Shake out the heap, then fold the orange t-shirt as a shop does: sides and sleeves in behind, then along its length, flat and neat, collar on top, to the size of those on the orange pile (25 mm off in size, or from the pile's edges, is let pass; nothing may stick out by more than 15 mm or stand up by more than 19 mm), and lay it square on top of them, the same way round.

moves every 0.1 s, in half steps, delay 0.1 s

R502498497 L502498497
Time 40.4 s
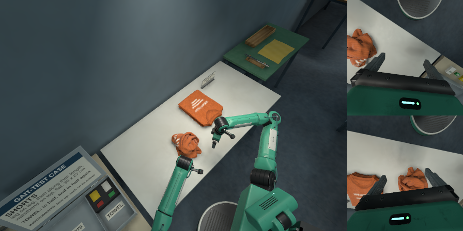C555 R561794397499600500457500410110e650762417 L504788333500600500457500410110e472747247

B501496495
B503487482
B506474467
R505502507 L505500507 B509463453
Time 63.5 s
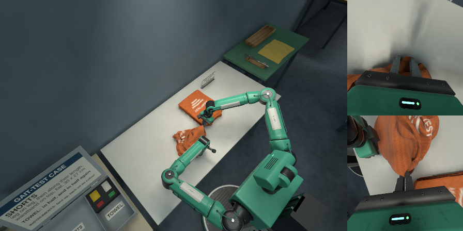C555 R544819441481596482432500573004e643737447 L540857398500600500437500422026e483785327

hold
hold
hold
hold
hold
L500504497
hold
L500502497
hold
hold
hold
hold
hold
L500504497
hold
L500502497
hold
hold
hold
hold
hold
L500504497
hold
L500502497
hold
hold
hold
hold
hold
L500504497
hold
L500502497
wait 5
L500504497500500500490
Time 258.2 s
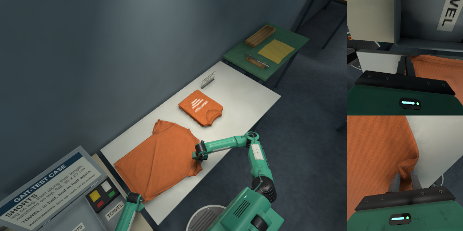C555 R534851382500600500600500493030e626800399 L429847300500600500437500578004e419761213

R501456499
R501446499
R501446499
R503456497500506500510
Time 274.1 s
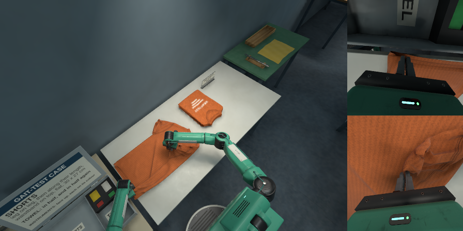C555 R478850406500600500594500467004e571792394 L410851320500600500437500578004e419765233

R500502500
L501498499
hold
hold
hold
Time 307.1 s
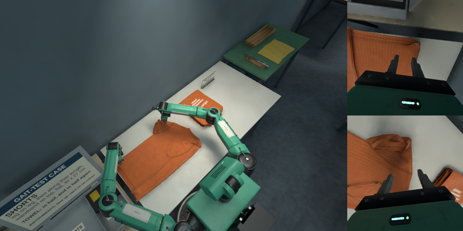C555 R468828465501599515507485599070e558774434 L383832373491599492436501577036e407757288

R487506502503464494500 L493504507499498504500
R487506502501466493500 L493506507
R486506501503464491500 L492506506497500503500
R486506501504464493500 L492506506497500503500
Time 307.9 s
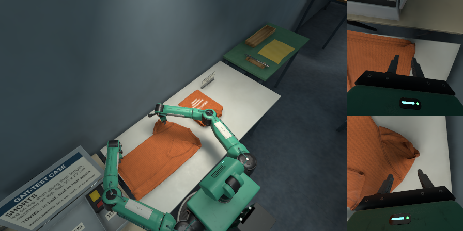C555 R461831467502598520453483587070e550773431 L379836376488599488436501577036e409759295

R487506499503468494500 L493504507
R489504500501468493500 L496504507497498503500
R490504502501468493500 L495504506
R489504500503470494500 L493504505499500501500
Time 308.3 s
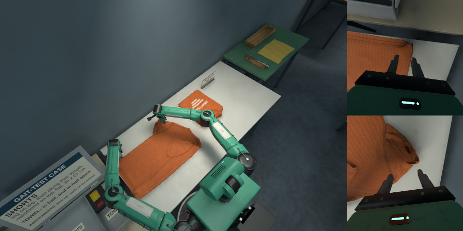C555 R458833467502597522432485572070e547773429 L377837378486598486435501576036e411760299

R489504500503470494500 L495504506499500504500
R492504500503472494500 L496506504
R492504500501474496500 L494506503499500501500
R490504499501474496500 L494504503499500501500
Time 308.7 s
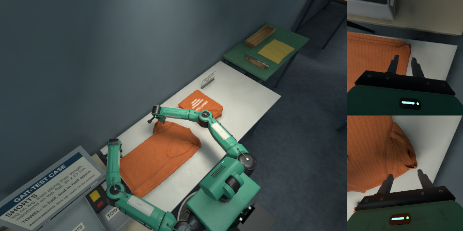C555 R455834468501597524418487555070e544773428 L375839379484598485435501576036e412762301

R490504499501474496500 L496502504497500503500
R492502500501476496500 L496502504
R494502500503478497500 L497502503499500501500
R494502500503480497500 L497502503
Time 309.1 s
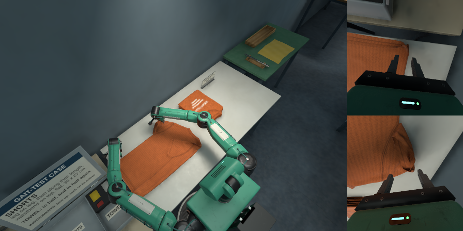C555 R453835468500597526408490538070e542774427 L374840380483597484435501576036e414763304

R494502500501480496500 L497502503500500503500
R493502499501482496500 L497502503
R496502499503486497500 L499502501499500501500
R499500499501488499500 L500500500
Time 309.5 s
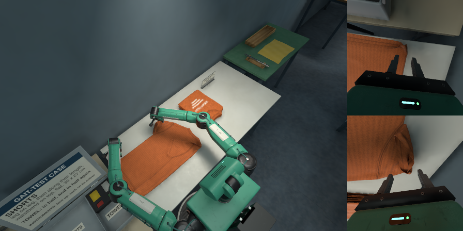C555 R451836468499596527404492526070e541774426 L373841381482597483435501576036e415764306

R499500499500488497500 L500500500499500501500
R499500499500490497500 L500500500
R499500499501492499500 L500500500
R499498499
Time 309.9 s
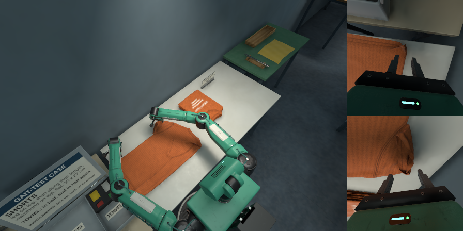C555 R450837468499596528402494518070e540774425 L372842382481597483435501576036e415764307

R500498497500498500500
hold
hold
R501506501500500500505 L501508496
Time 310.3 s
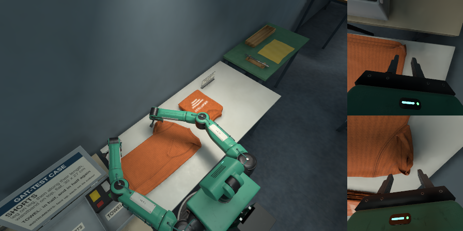C555 R449837468499596528402494517070e539774425 L372841382481597483435501576036e415764307

R500516506 L498520493
R499530507 L495532490499498501500
R499540507 L495538490
R499546504 L498540493
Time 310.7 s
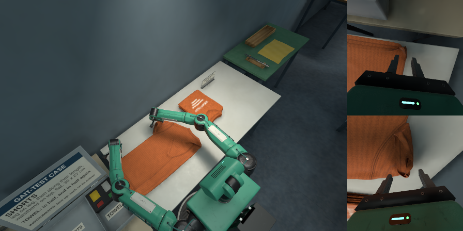C555 R449844470499596527402494517075e536777422 L371849380481596482434501575036e416768307

R499542501 L500536494
R500536500501498501500 L501526496
R503522500 L503516497
R506510500
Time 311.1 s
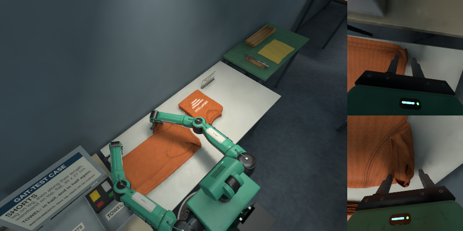C555 R448852471498596528402494516075e534782420 L371855380481596482434501575036e417772308

L504500498
hold
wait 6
R503496497500500500482
hold
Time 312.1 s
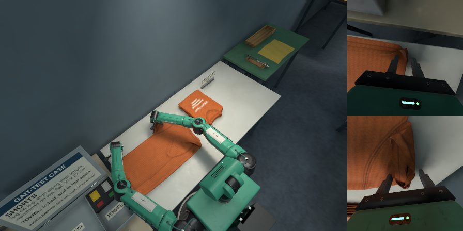C555 R448852471498596528402494516075e534782420 L371856380481596482434501575036e417772308

hold
hold
R504498498500500500490
R504498498500500500490
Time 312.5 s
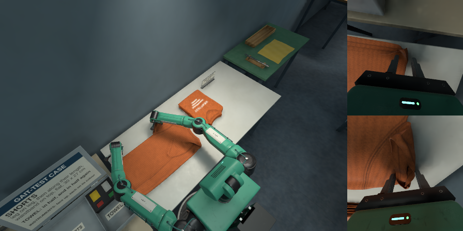C555 R448852471499596528402494516047e534782419 L371855380481596482434501575036e417772308

R503498497500500500494
R503496497
hold
hold
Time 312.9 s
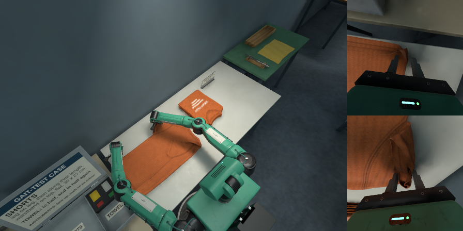C555 R448852471499596528402494516041e534782419 L371855380481596482434501575036e417772308

R504498498
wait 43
R503498497500500500490
R503498497500500500490
R503496497499500501492
R504496498
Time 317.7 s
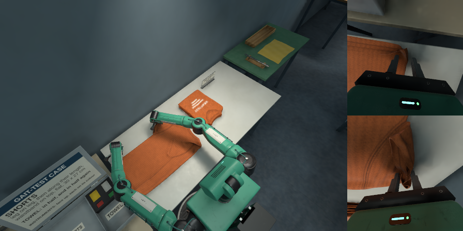C555 R448852471499596527402494516025e534782419 L371856380481596482434501575036e417772308

R504498498501500501497
hold
hold
R504496498
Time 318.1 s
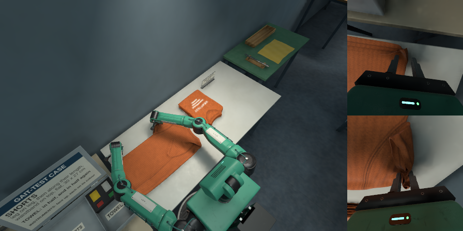C555 R448852471498596528402493516022e534782420 L371855380481596482434501575036e417772308

R504496498500500500490
R504496498500500500490
R503498497500500500497
hold
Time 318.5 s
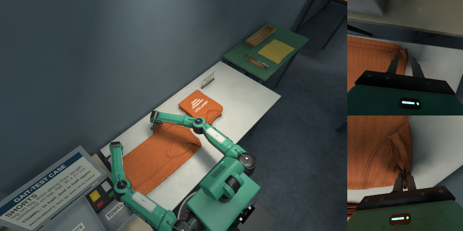C555 R448852471498596528402493516008e534782420 L371855380481596482434501575036e417772308

hold
hold
R504496498500500500495
hold
hold
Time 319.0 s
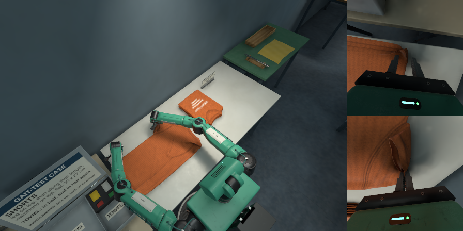C555 R448852471498596528402494516004e534782420 L371855380481596482434501575036e417772308

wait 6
L501500499
L500500497500500500489
L503500497
hold
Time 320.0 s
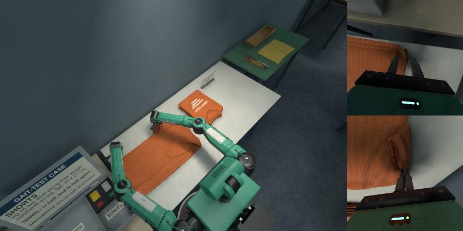C555 R448852471498596528402494516004e534782420 L371856380481596482434501575025e417773309

L503498497
L503498497500500500489
hold
L501500499
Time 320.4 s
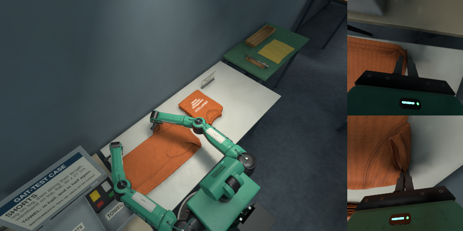C555 R448852471498596528402494516004e534782420 L371856380481596482434501575014e417773308

hold
L503502497500500500493
L503502497500500500493
L501502496500500500495
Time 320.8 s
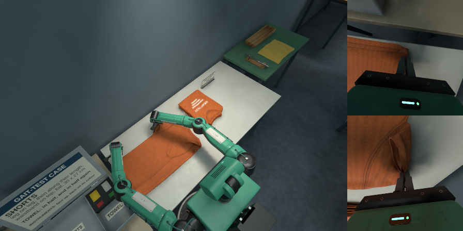C555 R448852471498596528402494516004e534782420 L371856380481597482434501575004e417773309

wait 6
L503504497
hold
hold
R503492497500502500500 L501500496
R503484497500504503500 L501494496501500501500
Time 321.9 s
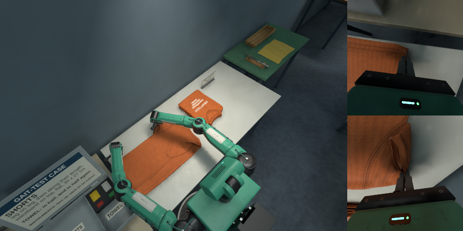C555 R448852471498596528402494516004e534782420 L371856380481597482434501575002e417773309

R504472496500506503500 L504486496
R505462494500508503500 L505476494503500503500
R507452490500512506500 L507468493503502503500
R511446488502514507500 L508464491503502503500
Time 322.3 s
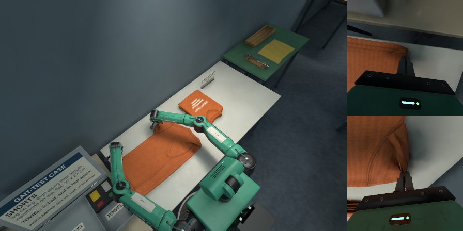C555 R448846470498596528403491522004e538778423 L371853379480597484434499575002e414769305

R514442485502516507500 L510464490504502504500
R518440481500516508500 L511464488506502503500
R523440475499516510500 L515466484506502503500
R529440469498518511500 L516466482507502504500
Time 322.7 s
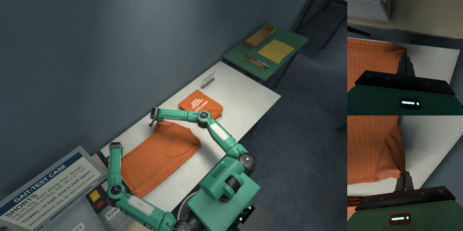C555 R451833466495595529407485533004e547771429 L373846377477597487436495576002e410763297

R533444462499518513500 L519470479507502507500
R538450459499518513500 L520472478507504507500
R538460459498518511500 L520478478507504504500
R538468459498518511500 L519482477509502503500
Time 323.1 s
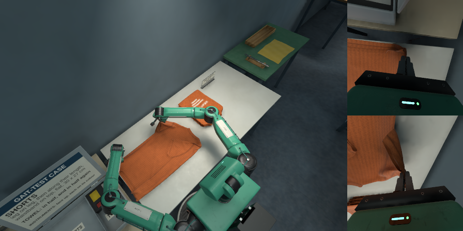C555 R459822458490595530414477546004e559767435 L377840372472596494438487577002e407758287

R535474459498516511500 L519486477509502503500
R534478460499514510500 L519486479507504504500
R531482466497514509500 L518490481507504504500
R527486473499512507500 L515494484506502503500
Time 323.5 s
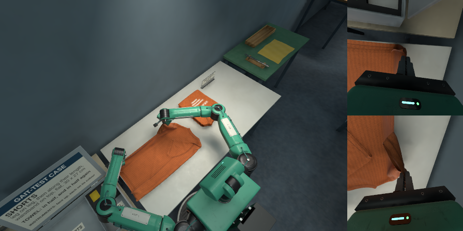C555 R466816449486594530422470555004e569766438 L381837368470595500440481578002e404756279

R519492479499508504500 L511494488504500501500
R512496487 L507496493
R507498493499502501500
hold
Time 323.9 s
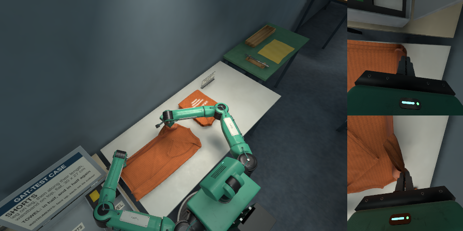C555 R470815446485594530426469560004e572766439 L383836366469595503440479577002e404756276

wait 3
R501498499
hold
hold
R505498494501502501500 L504498496501502501500
R510498490 L507498493503502503500
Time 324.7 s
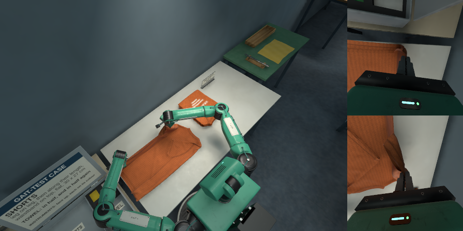C555 R470815445484594531427468560004e572766439 L383836366469595503441478578002e404756275

R518500481502506504500 L510496490504500501500
R523500475503510506500 L512496490506500503500
R529502469505512507500 L515498487507502504500
R534504463505514507500 L516500482507502504500
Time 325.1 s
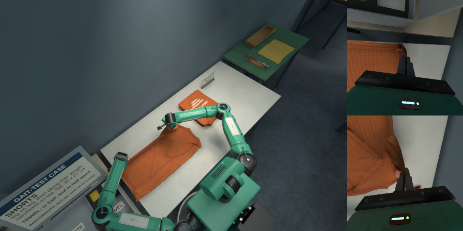C555 R475816440483592534432464564004e576767440 L385836363467594507442474577002e403755271

R537508460506516508500 L519500479509502503500e498496473
R538512456506516508500 L518500478510502504500
R541516456506518508500 L519502479513502504500
R541520456507518510500 L519506479513502504500
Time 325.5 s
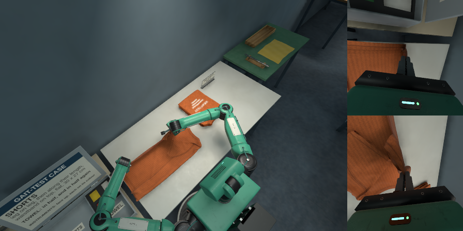C555 R483819431481590540443457570004e581770441 L389837359465592515444466576002e402755263

R539530455509518511500 L519512479513504504500
R539540457509520511500 L518518481513506504500
R537546460509520508500 L515522481514504505500
R533550465509518508500 L513522483516504504500
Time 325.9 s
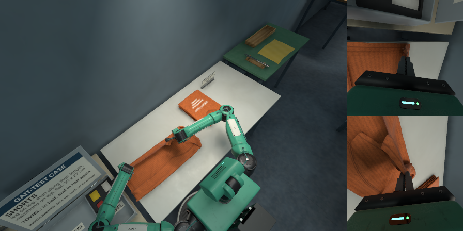C555 R491827422481585549457448574004e583776440 L392841355462589525447457573002e402759255

R527550471510518510500 L514522485514504502500
R523546475510518510500 L511522488513504504500
R518544478509516508500 L508520491513504504500
R516544482509514508500 L508520491513504504500
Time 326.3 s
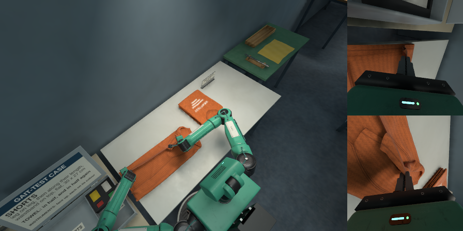C555 R496838416482580557471440575004e581785439 L395846352462585536450449570002e402763248

R514538485507512507500 L507518493511504502500
R511532488505510507500e490514493 L505514494509502503500
R507522493504506504500e489498498 L506510497506502503500e500518492
R504514498503504503500e489490500 L504504498e503522491
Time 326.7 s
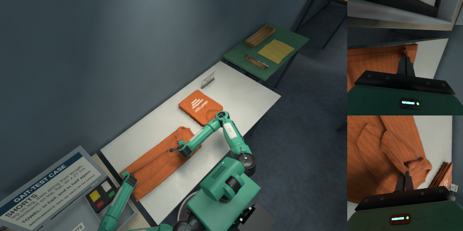C555 R498846414483577562479436574004e579788437 L395849351461582542453443567002e403767245

L503502497
hold
hold
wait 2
R507504495e497496500 L504502498
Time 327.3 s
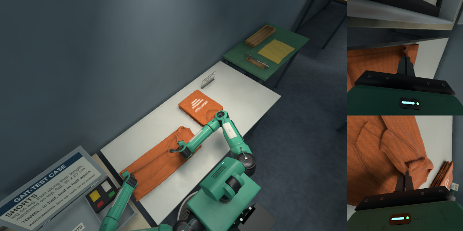C555 R498846414483576562481436574004e578787437 L396850351461582542453443567002e403769244

R510510493e496494502 L507506495
R510512493e493490502 L508508494
R508510494e493490502 L508508494
R504504496e494494500 L507504495
